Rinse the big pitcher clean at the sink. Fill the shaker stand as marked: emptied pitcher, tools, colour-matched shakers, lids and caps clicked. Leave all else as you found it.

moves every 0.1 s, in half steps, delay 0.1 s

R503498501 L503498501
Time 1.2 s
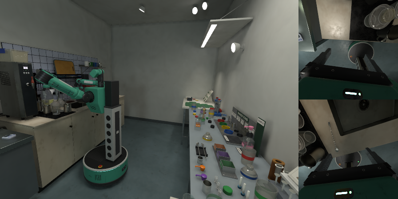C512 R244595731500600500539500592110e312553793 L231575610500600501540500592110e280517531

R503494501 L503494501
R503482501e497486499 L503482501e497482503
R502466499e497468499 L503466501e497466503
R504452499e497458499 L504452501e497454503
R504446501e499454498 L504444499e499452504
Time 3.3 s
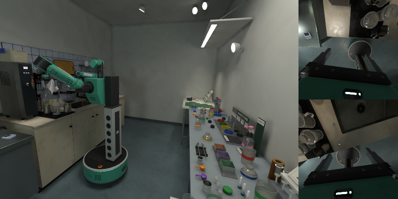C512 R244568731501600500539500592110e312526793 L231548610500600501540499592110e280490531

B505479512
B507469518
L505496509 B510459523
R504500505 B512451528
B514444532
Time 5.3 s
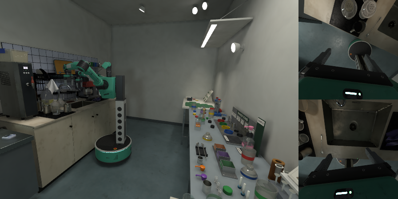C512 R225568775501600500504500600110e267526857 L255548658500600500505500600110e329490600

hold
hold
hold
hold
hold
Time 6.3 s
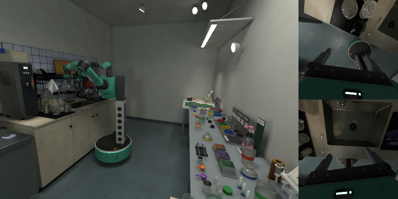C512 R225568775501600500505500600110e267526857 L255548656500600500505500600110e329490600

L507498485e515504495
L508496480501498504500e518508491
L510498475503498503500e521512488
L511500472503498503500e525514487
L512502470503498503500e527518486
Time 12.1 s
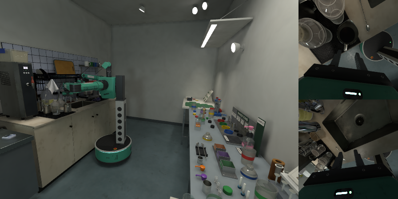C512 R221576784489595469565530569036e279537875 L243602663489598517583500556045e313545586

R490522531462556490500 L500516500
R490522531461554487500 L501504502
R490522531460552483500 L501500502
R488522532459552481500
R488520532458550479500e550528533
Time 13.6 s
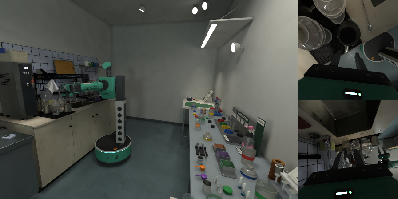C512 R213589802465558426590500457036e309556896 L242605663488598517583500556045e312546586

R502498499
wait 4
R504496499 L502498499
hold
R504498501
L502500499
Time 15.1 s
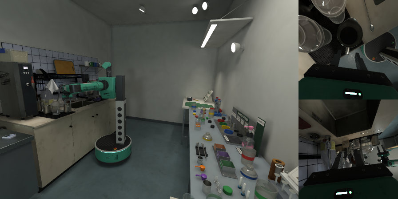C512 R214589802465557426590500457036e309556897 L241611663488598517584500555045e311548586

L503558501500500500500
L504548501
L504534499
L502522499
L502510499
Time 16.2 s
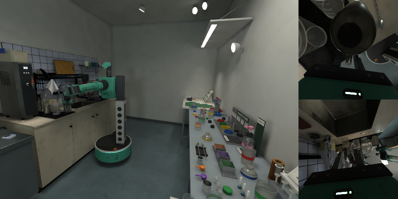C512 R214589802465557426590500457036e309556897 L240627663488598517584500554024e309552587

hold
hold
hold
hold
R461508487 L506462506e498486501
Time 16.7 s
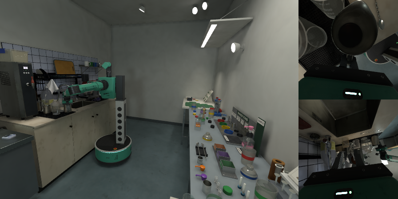C512 R214589802465557426590500457036e309556897 L240627663489598517584500554008e309552588

R421520476 L511430517500502500500e496478501
R399528469 L522436547501508502500
R398528471 L537464578501512502500
R401520474 L544482599501516502500
R405514479 L543490606503518501500
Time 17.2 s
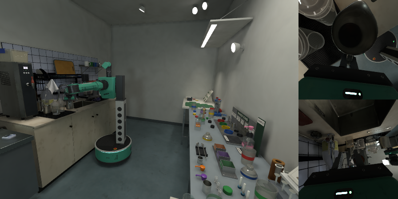C512 R195594796465557426591500457036e293560887 L245616672489598517586501550008e305549589

R408510482 L525496610501518504500e410500550
R411508483 L504496609500520506500
R414504487 L480496607500522511500
R421502488 L464496605500522513500
R437500491 L448496598501522515500
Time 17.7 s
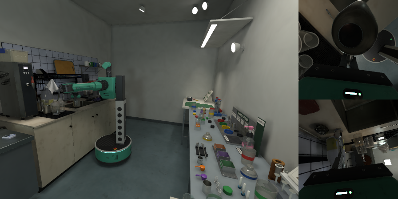C512 R170598791466557426591499458036e275565870 L248616700488598518594505534008e282549603

R454498491 L438496593500522517500e422500584
R471498496 L433494590501522519500e432500582
R482498498 L430494589501522519500e440498579
R493500498 L430496587500522517500
R499500498 L428496588500522517500
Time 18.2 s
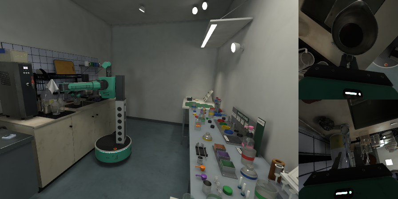C512 R158598789465557426590500457036e267564858 L232615725478596520597519515008e262549624

L428494588501522519500
L428496588500524523500
L428498588496528531500e465502585
L432500587495532540500e471500579
L442504574491534552500
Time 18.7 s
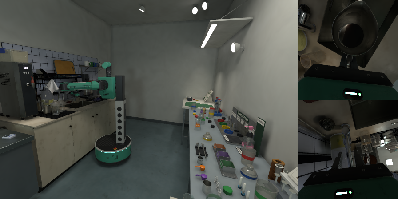C512 R158599789465557426590500457036e267564858 L213615749466591524593537494008e251550646

L457506558488536562500
L475502543482534568500
L492494531480532569500
L504486522477528570500
L511482513475524571500e494508536
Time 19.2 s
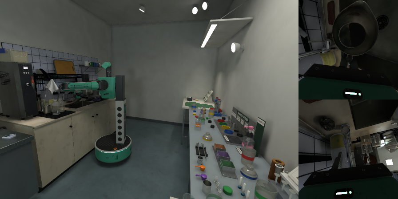C512 R158599789465557426590500457036e267565858 L203616764430566528555574462008e247553660

L519478506472518570500
L522474503470514570500
L519474499468508571500
L512476498468504571500e495506563
L508480497472500563500e498516554
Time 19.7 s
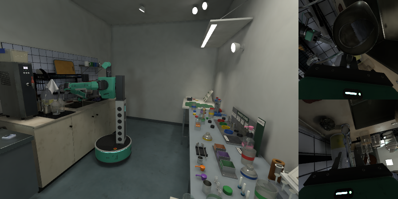C512 R158599789465557426590500457036e267565858 L207611767406520529497577436008e245555671

L504484501478498551500e502534529
L504492499486498533500e505542507
L502494495494498517500e504532494
hold
hold
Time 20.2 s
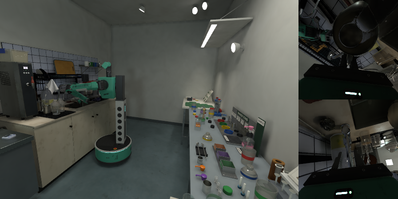C512 R158599789465557426590500457036e267565858 L207609767404488527471557423008e245561678

hold
hold
hold
hold
hold
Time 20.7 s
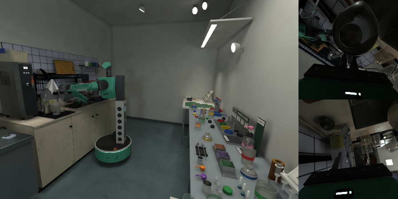C512 R158599789465557426590500457036e267565858 L207609766404488527471557423008e245562678

R502496495
L501498497
hold
hold
hold
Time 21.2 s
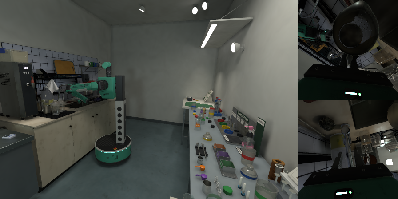C512 R158598789465557426590500457036e267565858 L207609766404488527471557423008e245562678

R496508484500500500491 L501502497513502472500
R491518469 L501510497528504443500
R488524460 L496514495536502429500e505492437
R486520462 L490518495534498430500e506494447
R490516474 L480518499533492428500e506494453
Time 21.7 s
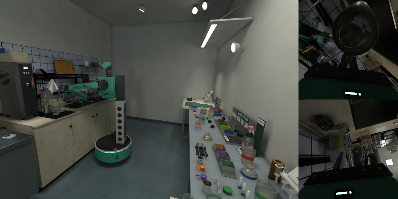C512 R156602784465557426590499457027e265566853 L207611766405515528492575434008e246561669

R494510483 L476522498533488428500e506496464
R498504490 L471522496532482429500
L470522494528478430500
L470522494526472431500
L470522494521468430500
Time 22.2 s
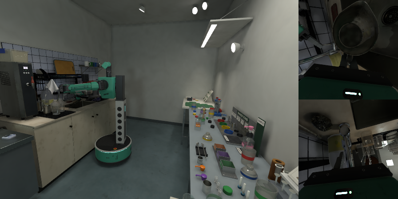C512 R154605780465557426590500457027e263567849 L200617766428562529550577460008e247559660

L472520493518466432500
L472518493516464432500
L475518494510460433500
L475516494504458435500
L480510497501464444500
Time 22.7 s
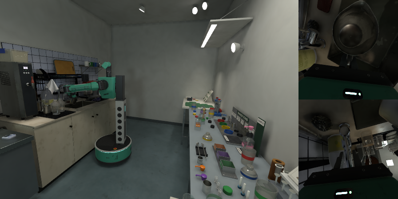C512 R154605780465557426590500457027e263567849 L191623764469592524594534493008e246561666

L486508497502472459500
L492502496502482476500
R507496495 L499500496500492489500
R519496487
R535498479
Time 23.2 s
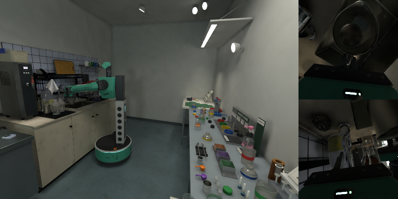C512 R154605780465557426590500457027e263567849 L187626764496598521599501515008e246564678

R542498476
R542498476
R528498483
hold
L501496497
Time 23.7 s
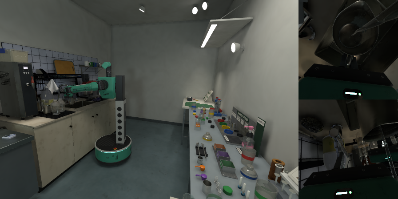C512 R162605775465557426590500457027e266568856 L187626764496598521599501515008e246564678

hold
L502496499502500499500
R504496499
hold
hold
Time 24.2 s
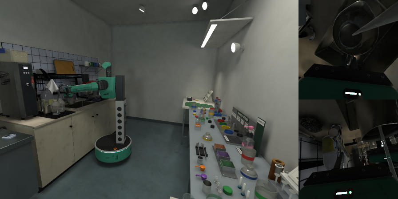C512 R162605775465557426590500457027e266568856 L187626764497598521599500515008e246564678

hold
hold
hold
hold
hold
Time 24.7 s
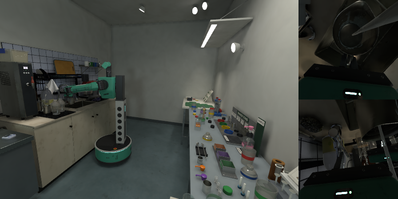C512 R162605775465557426590500457027e266568856 L187626764497598521599500515008e246564678

hold
hold
hold
hold
hold
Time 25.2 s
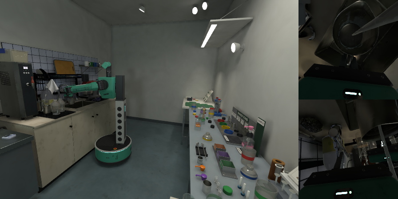C512 R162605775465557426590500457027e266568856 L187626764497598521599500515008e246564678

hold
hold
hold
hold
hold
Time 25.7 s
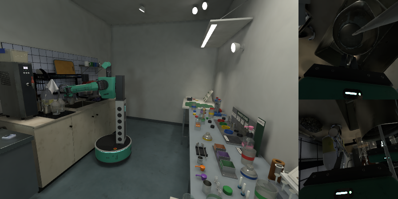C512 R162605775465557426590500457027e266568856 L187626764497598521599500515008e246564678

hold
hold
hold
hold
L504494499
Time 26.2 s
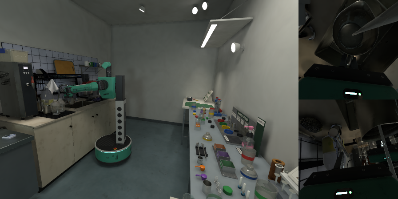C512 R162605775465557426590500457027e266568856 L187626764497598521599500515008e246564678

hold
hold
hold
R481496511
R460496523
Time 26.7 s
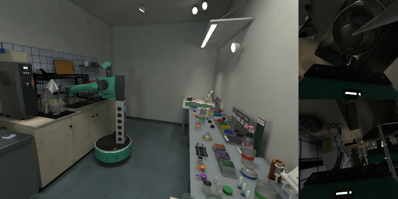C512 R162605775465557426590500457027e266568856 L187626764497598521599500515008e246564678

R450498527
R456500525 L504496499502502506500
R474496516 L513490500503516526500e497488469
R493496505 L524482502501532551500e502482440
R508496497 L533474503500542564500e503478433
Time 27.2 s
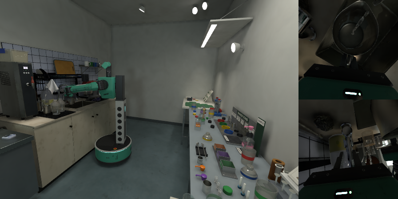C512 R152605781466557425591499457028e261567847 L188626764490597521599508510008e246563675

R511496494 L536476504498542565500
R509498495 L534476505494540564500
L534476505488538566500
R504496499 L534474505483534566500
L536472504482532566500
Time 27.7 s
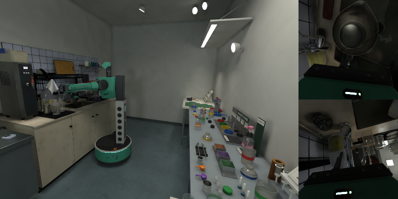C512 R153605780465557426590500457027e262568848 L196620765445579527575561475008e247558661

L533470503478526568500
R504498499 L533470503475522571500e497504520
L531470504472518570500
L529470502470514570500
L522474503468508571500e493504551
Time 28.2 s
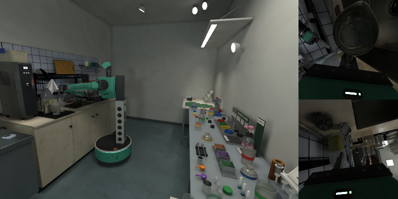C512 R153605780465557426590500457027e262568848 L204614766413540529520582446008e247558663

L515476501468504571500
L509478501474500563500
L506486500478498551500e500522536
L504490499486498533500e503526514
L501494497494498517500e504524499
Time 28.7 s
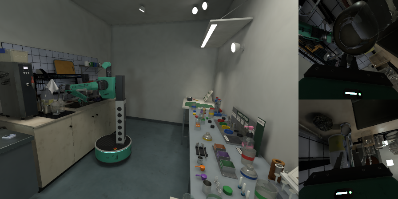C512 R153605781465557426590500457027e262568848 L207609767404494527475562426008e245561676

hold
L501498497501500497500
L501504497513502472500
L499510498527502445500
L497514497534502430500
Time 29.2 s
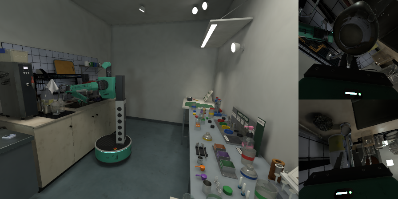C512 R153605781465557426590500457027e262568848 L207609766404494527475562425008e246564674

L490516497533498428500e506494447
L482520496534494430500e506492457
L476522498532488431500
L471522496530482430500
L471522496530478430500
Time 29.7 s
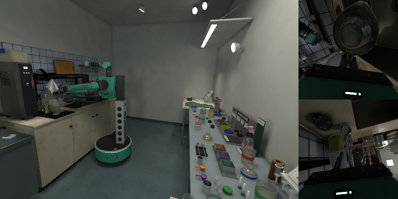C512 R153605780465557426590500457027e262568848 L203615766416545530526582449008e248562661

L469522492526472431500
L470522494521470430500
L471520496518466432500
L472520493515462431500
L474518492510458433500
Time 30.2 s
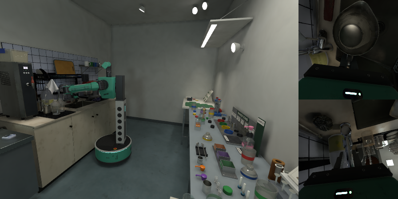C512 R153605780465557426590500457027e262568848 L194621765450583527581555479008e247563662

L475514494505460437500
L482510496502466446500
R506496498 L486508497501472457500
R521496488 L492504496501482474500e498502541
R538496476 L497498497500490489500
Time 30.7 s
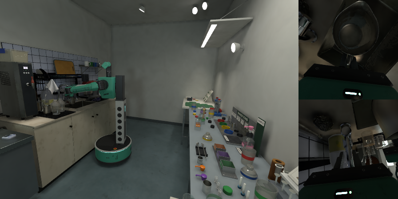C512 R153605780465557426590500457027e262568848 L188625764492597521599506511008e246566676

R549498471e515496531
R547498472e513498525 L504496499
R532498482e506502511
Re499502498
hold
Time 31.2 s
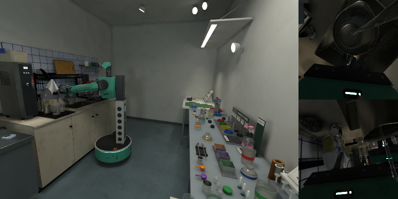C512 R162605775465557426590500457027e266567856 L187625764496598521599501515008e246565678

L501496497502500499500
hold
hold
hold
hold
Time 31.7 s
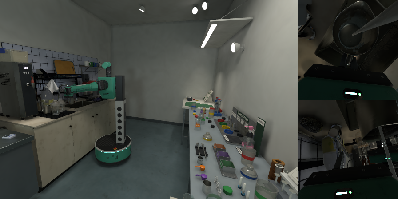C512 R162605775465557426590500457027e266567856 L187625764496598521599500515008e246565678

hold
hold
hold
hold
hold
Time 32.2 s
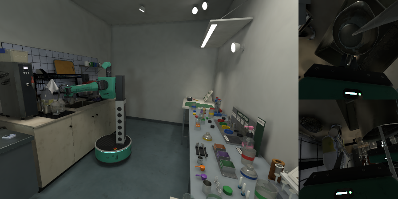C512 R162605775465557426590500457027e266567856 L187626764496598521599500515008e246565678

hold
hold
hold
hold
hold
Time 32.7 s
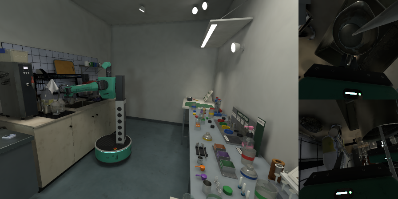C512 R162605775465557426590500457027e266567856 L187626764496598521599500515008e246565678

R483496511
R461496523
R451496529
R454498525 L504496499501504504500
R474498516 L513490502501518527500
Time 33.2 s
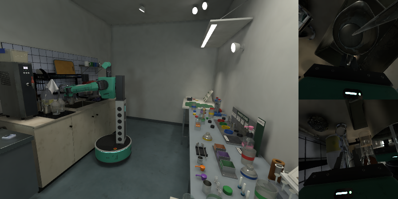C512 R155605779465557426590499457027e263567850 L187625764496598521599500515008e246565678

L524484502501532551500
R508496497 L533476503500540564500
R515492499503500501500 L535476502498542565500
R528478519503498501500 L534476505494542564500
R546460545506496504500 L534476505488538566500e504484469
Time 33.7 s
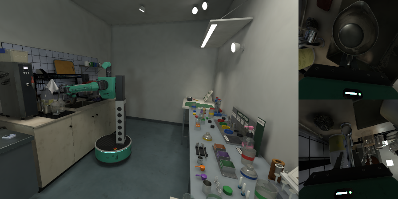C512 R153605781465557426591500457027e262567848 L193622765462589525590542489008e247563664

R574462552518488515500 L536474506484534568500
R598476541533478526500 L536472506480530569500
R610488528541470532500 L533470503476526568500
R615490524545466535480 L533470503474524569500
R616490526546462532500 L530470502472518570500e495502527
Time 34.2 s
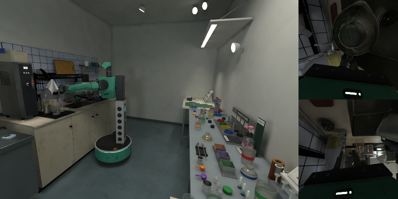C512 R172598792464566434593523472027e275560871 L201616766424558529543579457008e248561660

R613484531547460530500 L528472500470514570500
R610478534546460528500 L522472503468508571500
R609476537548458525500e560462548 L515478499470502569500
R608472539548456525500e560462542 L508480499472500563500
R606468540549456523500e562468541 L504484499477498553500
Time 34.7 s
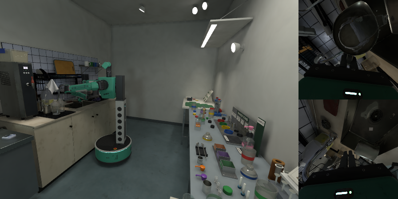C512 R201594801463580452584550520004e293550888 L207610766404510528488572432008e246562670

R605464543548456521500e562470535 L503490497487498535500
R601460544549456518500 L503494497495500515500
R597452545548454515500 L501496497498500505500
R592440547549452512500
R588434549548452508500
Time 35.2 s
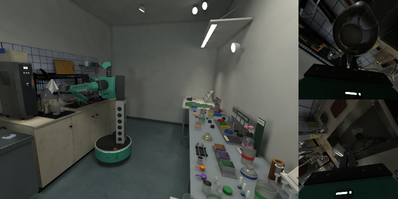C512 R227584813462588473556545570004e310542897 L207608766405488527471557423008e246563676

R584434548547452506500
R578436544544456503500
R570442540540460498500 L503494490504500499500
R556452531531468497500 L512482462522496484500e502494459
R542464523525476497500 L521468430543492465500e508494416
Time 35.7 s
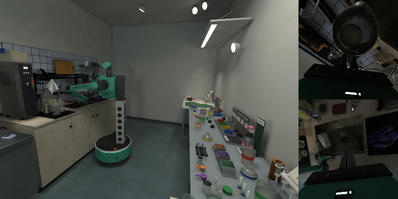C512 R248569826463593494519514597004e323538902 L208608766404488527471558424008e246563676

R528474513516482498500 L528460413554490457500e515496390
R519482506510490498500 L530462412554490457500e523498387
R510490503506496500500 L531462414554490457500
L531462414554488457500
R502498499502498499500 L531462414553484459500
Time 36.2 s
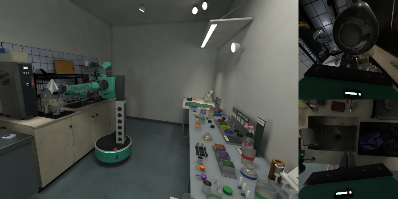C512 R254563830464593502505500600004e326536902 L214600746403514520504590456008e251562649

L531460414553480459500e549498401
R504498499500500500500 L532460414553476459500e551490407
L532460414551472460500e554488414
L532460412550468461500e557486417
L532460414548466461500e559482423
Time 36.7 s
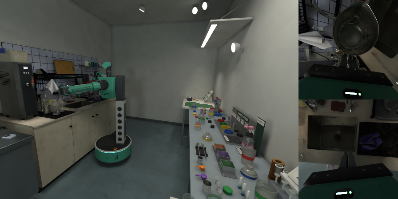C512 R255563830464593502505500600004e326536902 L222590724410541515542590506008e264561623

L532460414546464462500e562480431
L532460414544460463500e563476434
R502498499 L532460414542456463500e564472436
L532460414538456465500e566470442
Re497496499 L533460416535454466500e563472450
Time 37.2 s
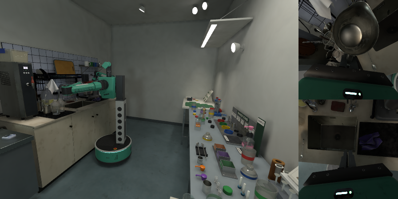C512 R255563830464593502505500600004e326536902 L231580701425565509558559556008e281555604

L532460418533452467500e560476459
Re497496499 L531460416531448468500e558474462
L532462418529448468500
L533460420525448470500
L530462425523450470500
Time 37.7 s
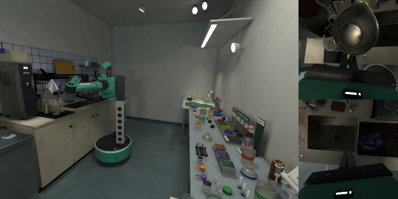C512 R255563830464593502505500600004e326536902 L240571680445584503538522590008e298548592

L524468438519458476500
L519476453515468482500
L512482470509480488500
L508488480506486494500
L505492490503492497500
